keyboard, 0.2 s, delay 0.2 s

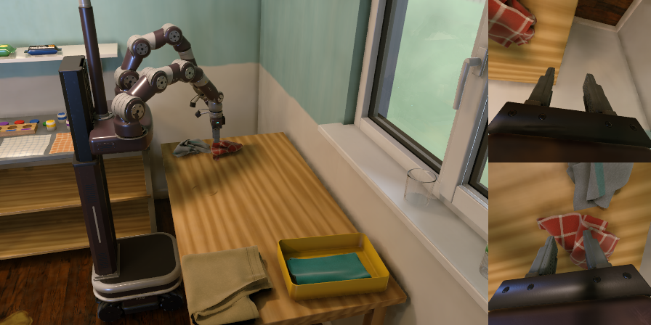R -133 979 2011, -1 100 1, -20 -1 98, 44. L -132 914 2196, 46 85 24, -31 -10 94, 48. Base. Camera 1074, 1 49 87, 100 -1 0

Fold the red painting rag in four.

R> a2 f1 w7 e6 z2 L> d2 f1 w2 i2 l2 x6
